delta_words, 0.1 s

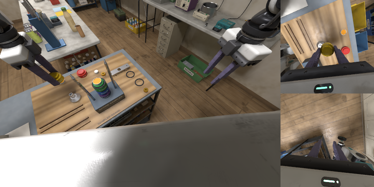R 317 324 275, 0 100 0, 18 0 -98, 50. L -392 336 277, 0 100 0, -43 0 90, 57. Base. Head -6 60. Camera 485, 0 87 50, 100 0 0

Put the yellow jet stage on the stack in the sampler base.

R right 0 tipaway 0 L right 42 up 33 tipaway 0 close 8 B500500500
